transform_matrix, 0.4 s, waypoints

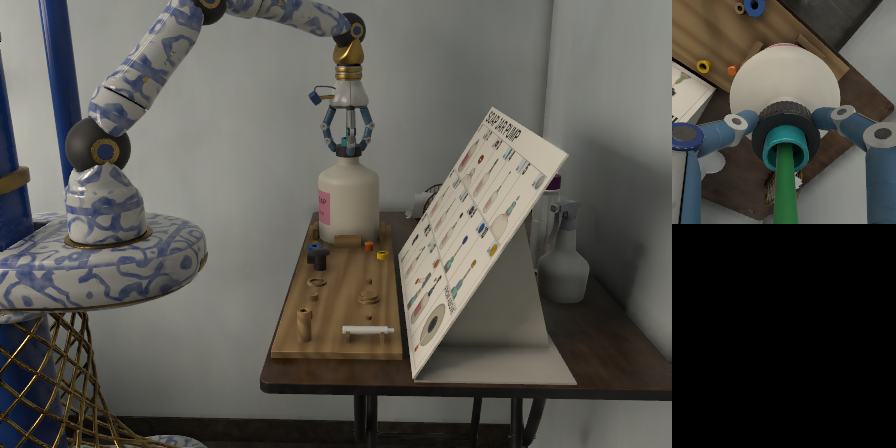R 509 294 226, 0 1 -100, -12 99 1, 52, tips 0 -32 146, 31 17 146, -29 18 146. Base. Camera 545 -1135 476, -5 96 -29, 100 4 -1
matrix: -0.993 -0.118 -0.003 0.509 -0.118 0.993 0.006 0.294 0.002 0.006 -1.000 0.226; gripper: 0.052; thumb: 0.000 -0.032 0.146; index: 0.031 0.017 0.146; middle: -0.029 0.018 0.146
base: 0.000 0.000 0.000

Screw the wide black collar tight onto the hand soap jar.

matrix: -0.743 0.669 0.002 0.510 0.669 0.743 0.007 0.294 0.003 0.007 -1.000 0.224; gripper: 0.037; thumb: 0.000 -0.024 0.144; index: 0.016 0.011 0.142; middle: -0.016 0.010 0.142
